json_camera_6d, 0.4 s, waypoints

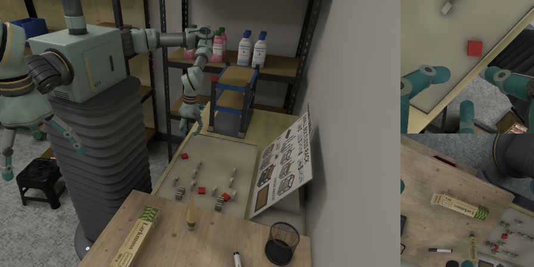R -354 40 567, -3 82 57, 39 -51 77, 142, tips 0 -82 147, 71 41 147, -71 41 147. L -55 -6 1149, -8 87 49, -57 37 -74, 45, tips 0 31 146, 26 -15 147, -26 -16 146. Base. Camera 781, 3 -82 -57
{"right": {"position": [-0.354, 0.040, 0.567], "rotation": [-0.921, -0.243, 0.305, 0.388, -0.513, 0.765], "gripper": 0.142, "thumb": [0.000, -0.082, 0.147], "index": [0.071, 0.041, 0.147], "middle": [-0.071, 0.041, 0.147]}, "left": {"position": [-0.055, -0.006, 1.149], "rotation": [0.821, 0.338, -0.460, -0.565, 0.369, -0.738], "gripper": 0.045, "thumb": [0.000, 0.031, 0.146], "index": [0.026, -0.015, 0.147], "middle": [-0.026, -0.016, 0.146]}, "base": [0.000, 0.000, 0.000]}

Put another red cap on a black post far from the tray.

{"right": {"position": [-0.354, 0.041, 0.566], "rotation": [-0.921, -0.244, 0.304, 0.388, -0.513, 0.766], "gripper": 0.142, "thumb": [0.000, -0.082, 0.147], "index": [0.071, 0.041, 0.147], "middle": [-0.071, 0.041, 0.147]}, "left": {"position": [-0.072, 0.076, 1.174], "rotation": [0.678, 0.425, -0.599, -0.734, 0.365, -0.573], "gripper": 0.045, "thumb": [0.000, 0.031, 0.146], "index": [0.026, -0.015, 0.146], "middle": [-0.026, -0.015, 0.146]}, "base": [0.000, 0.000, 0.000]}
